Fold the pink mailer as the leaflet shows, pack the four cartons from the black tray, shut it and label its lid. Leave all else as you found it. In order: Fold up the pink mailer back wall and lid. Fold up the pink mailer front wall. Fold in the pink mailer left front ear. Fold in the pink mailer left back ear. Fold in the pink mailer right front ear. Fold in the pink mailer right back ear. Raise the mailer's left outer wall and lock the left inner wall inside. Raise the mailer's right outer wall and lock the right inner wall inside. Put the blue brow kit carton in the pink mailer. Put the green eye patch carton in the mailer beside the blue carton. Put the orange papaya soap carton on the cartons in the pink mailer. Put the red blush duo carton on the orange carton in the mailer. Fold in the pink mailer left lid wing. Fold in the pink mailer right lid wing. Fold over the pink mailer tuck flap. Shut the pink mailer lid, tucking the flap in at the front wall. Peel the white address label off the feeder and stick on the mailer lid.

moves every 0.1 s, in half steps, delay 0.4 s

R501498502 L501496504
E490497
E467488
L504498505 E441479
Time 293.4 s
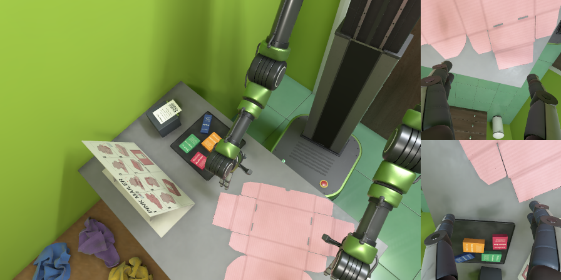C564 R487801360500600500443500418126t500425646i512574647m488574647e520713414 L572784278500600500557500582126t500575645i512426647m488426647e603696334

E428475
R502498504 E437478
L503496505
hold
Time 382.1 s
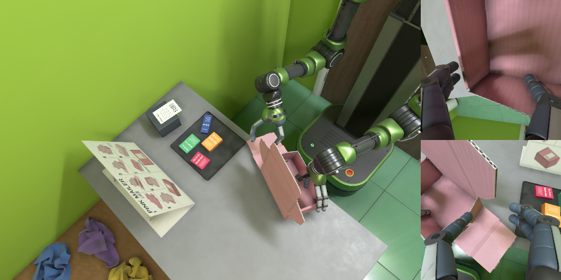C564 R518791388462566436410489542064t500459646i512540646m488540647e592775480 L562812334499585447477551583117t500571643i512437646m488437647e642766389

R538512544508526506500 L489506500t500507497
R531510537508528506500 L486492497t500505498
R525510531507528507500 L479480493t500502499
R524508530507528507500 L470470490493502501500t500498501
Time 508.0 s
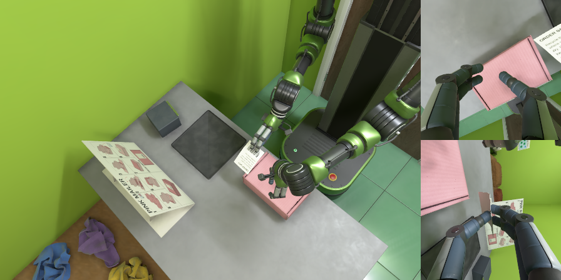C564 R513780371442533426476406476000t500493644i512506646m488506646e577749487 L522782336478597489486508599027t500523645i512479647m488479647e609733373

R545534461
R523532481
hold
hold
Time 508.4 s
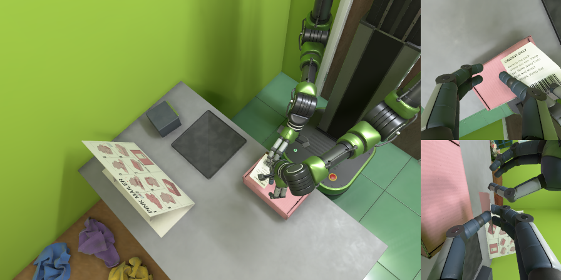C564 R527781358443533425476406476000t500493644i512506646m488506646e573750480 L522782336478597489486508599027t500523645i512479647m488479647e609733373

hold
hold
hold
hold
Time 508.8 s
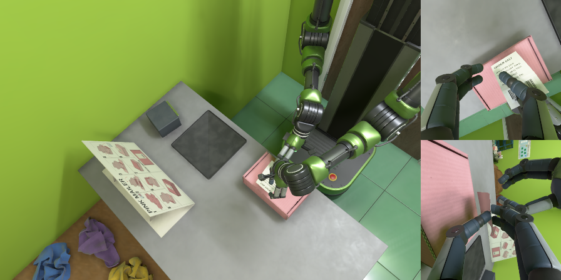C564 R529785355444533424476406476000t500493644i512506646m488506646e573750478 L522782336478597489486508599027t500523645i512479647m488479647e609733373

R500500503
hold
hold
hold
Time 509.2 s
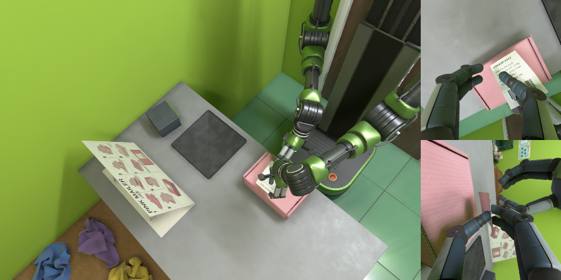C564 R529785355444533424476406476000t500493644i512506646m488506646e573750478 L522782336478597489486508599027t500523645i512479647m488479647e609733373

R501500501
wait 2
R504510504504500496500 L495514513
R508522506507500493500 L489528524
R511530509509500492500 L483542535
R512534510509500492500 L480546537
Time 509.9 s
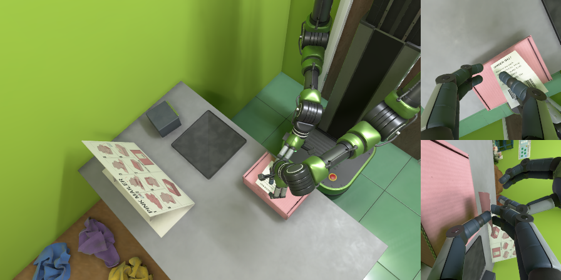C564 R529785355444533424476406476000t500493644i512506646m488506646e573750478 L522782336478597489486508599027t500523645i512479647m488479647e609733373

R514534512509500492500 L482548536
R515534513507500490500 L485550531
R514534515507500490500 L489554524
R514532515509500492500 L495556515
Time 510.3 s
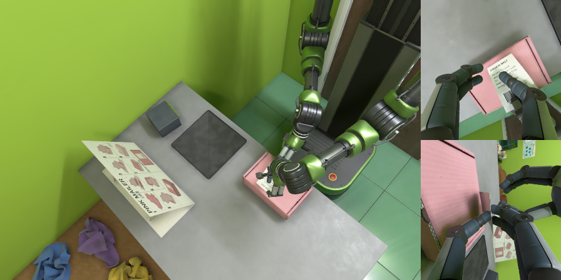C564 R530790356445539426473408472000t500493644i512506646m488506646e572750478 L520787340478597489486508599027t500523645i512479647m488479647e608733375

R510522510506500495500 L498548507
L501538504
L501528501
L501526501
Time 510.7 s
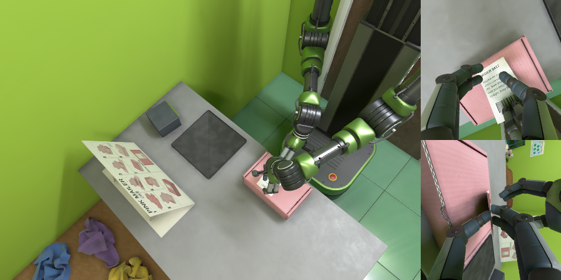C564 R532795358447545428468411468000t500493644i512506646m488506646e573750478 L517796344478597489486508599027t500523645i512479647m488479647e607733376

L501524501
L503526500
L503524500
hold
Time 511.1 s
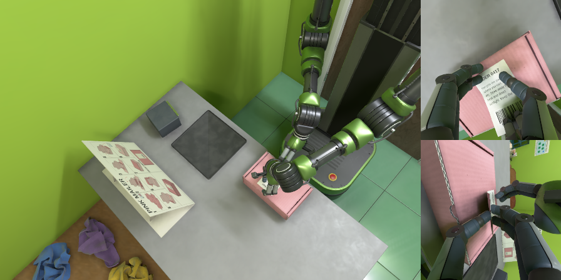C564 R533797359448546428467412467000t500493644i512505646m488506646e573750478 L517802344478597489486508599027t500523645i512479647m488479647e606732376

hold
Lt500502502m500499501
hold
hold
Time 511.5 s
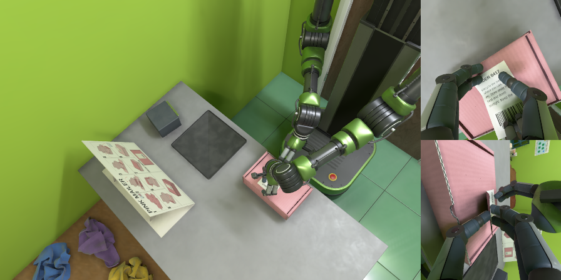C564 R533797359448546428467412467000t500493645i512505646m488505646e572750478 L517802344478597489487508599027t500522644i512479647m488478646e605731375

Rt500506498i500494497m500494498
R504496502t500501500i500499500m500499500 Lt500503502
R504494502t500498500i500502500m500502500
R506494503t500497500i500503500m500503500 Lt500504503
R506492503t500497499i500504500m500504500
Rt500494499i500509500m500508500 Lm500500502
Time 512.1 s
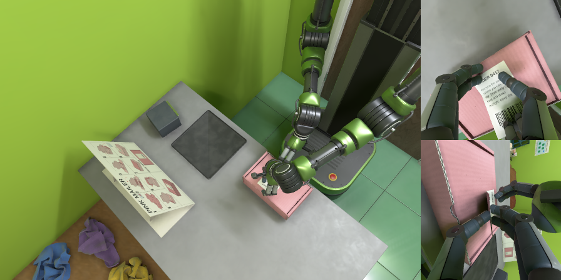C564 R533797359448546428467412467000t500492645i512505646m488505646e572750478 L517802344478597490487508599026t500522645i512479647m488478646e605731375

R506494503t500494498m500508500 Lt500505503
R506494503
Rt500498498 Lt500505502
Rt500501499 Lt500505502m500499501
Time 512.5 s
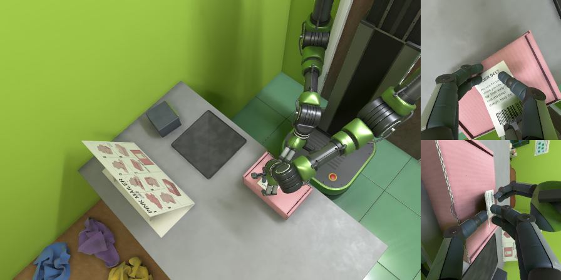C564 R533796359448546428467412467007t500485646i512510646m488509646e573750478 L517802344478597490487507599026t500521645i512479647m488478646e605731375

R504496504t500503499 Lt500506502
R504496504t500504499i500501500
R504496504t500504499 Lm500498501
Rt500505499
